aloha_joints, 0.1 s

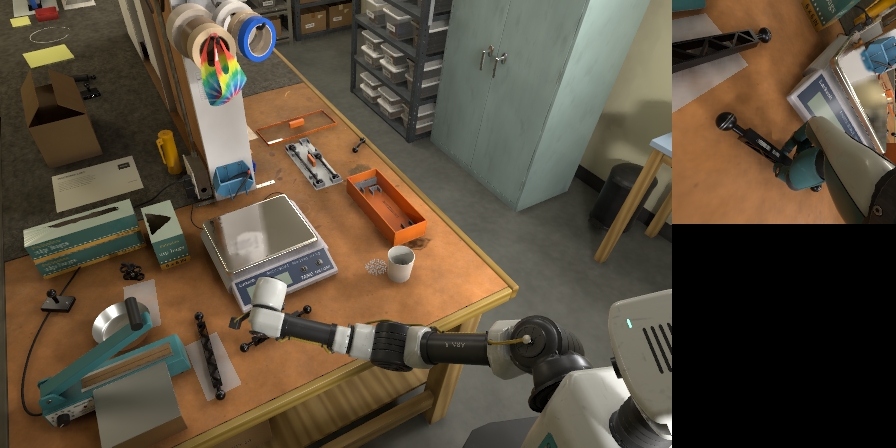R joints 42 28 53 -2 -90 39, 497 -550 21, -30 14 -94, 44 -86 -27, 0, tips 15 36 124, 16 58 125, 7 44 70, -10 40 62, -21 40 56. Torso joints 452. Base. Camera 429 209 1120, -9 -72 -69, -99 13 0
[0.736, 0.497, 0.931, -0.029, -1.567, 0.683, 0.00, 0.015, 0.036, 0.124, 0.016, 0.058, 0.125, 0.007, 0.044, 0.070, -0.010, 0.040, 0.062, -0.021, 0.040, 0.056, 0.452, 0.000, 0.000, 0.000]

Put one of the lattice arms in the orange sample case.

[0.733, 0.498, 0.937, -0.028, -1.571, 0.683, 0.00, 0.016, 0.039, 0.123, 0.016, 0.054, 0.124, 0.007, 0.044, 0.067, -0.010, 0.040, 0.059, -0.021, 0.040, 0.054, 0.452, 0.000, 0.000, 0.000]
